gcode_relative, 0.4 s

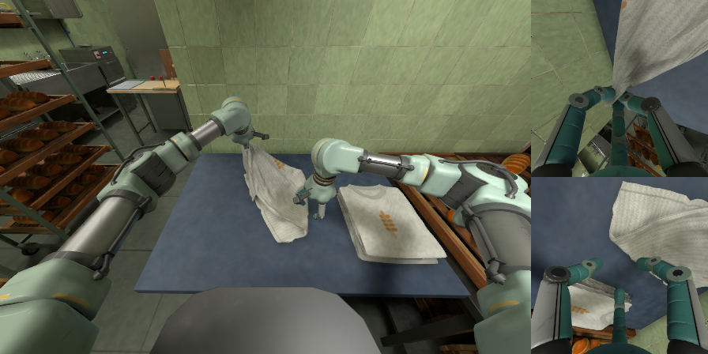R 494 -166 166, 12 -2 -99, 99 7 12, 56, tips 0 -36 147, 31 18 146, -32 18 147. L 766 85 259, 64 0 -77, -74 -26 -62, 1, tips 0 4 147, 13 -8 147, -4 -5 149. Base. Head 0 42. Camera 111 -1 652, 74 0 -67, 0 -100 0

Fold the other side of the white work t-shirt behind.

T1 G91 G1 X-6.4 Y31.2 Z-21.7 A0.4 B1.5 C-5.8 S56.5
T2 G91 G1 X0.0 Y0.0 Z0.0 A0.0 B0.0 C0.0 S16.7
